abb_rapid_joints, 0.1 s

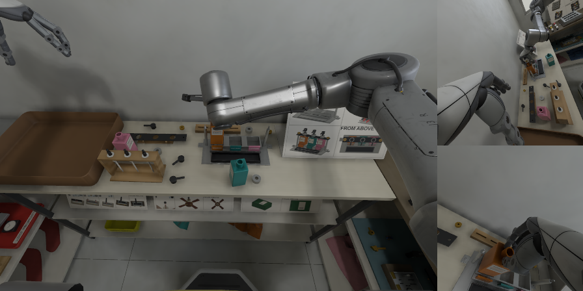R joints 82 31 -90 104 45 -81 108, 664 17 158, 0 0 -100, 99 -15 0, 15, tips 16 33 134, 25 65 134, 6 62 136, -11 47 60. L joints 50 74 -7 90 106 -99 -30, 602 466 420, 0 -1 -100, -50 87 0, 104, tips 9 10 133, 25 -112 135, 6 -113 135, -11 -113 131. Torso joints 783. Base. Head 1 51. Camera 133 4 651, 63 1 -78, 2 -100 0
T_ROB_R: MoveAbsJ [81.9,31.2,-90.4,104.0,44.6,-81.4,107.6], vmax, fine, tool0;
T_ROB_R: g_MoveTo 14.6;
T_ROB_R: Set_thumb [15.7,32.7,133.6];
T_ROB_R: Set_index [25.2,64.7,133.6];
T_ROB_R: Set_middle [5.8,62.1,135.7];
T_ROB_R: Set_ring [-10.9,46.8,60.2];
T_ROB_L: MoveAbsJ [49.6,73.6,-6.5,89.7,105.8,-99.2,-30.0], vmax, fine, tool0;
T_ROB_L: g_MoveTo 103.7;
T_ROB_L: Set_thumb [8.8,9.9,133.1];
T_ROB_L: Set_index [24.9,-112.5,134.8];
T_ROB_L: Set_middle [6.5,-112.6,135.3];
T_ROB_L: Set_ring [-11.4,-113.2,131.3];
Set_torso [782.5];
Set_base [0.0,0.0,0.0];
Set_head [1.1,50.7];

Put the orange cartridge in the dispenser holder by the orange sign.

T_ROB_R: MoveAbsJ [81.9,30.9,-90.7,104.0,44.2,-81.8,107.8], vmax, fine, tool0;
T_ROB_R: g_MoveTo 0.3;
T_ROB_R: Set_thumb [13.7,55.7,125.6];
T_ROB_R: Set_index [23.9,57.9,131.8];
T_ROB_R: Set_middle [5.2,45.6,127.6];
T_ROB_R: Set_ring [-10.9,46.6,60.1];
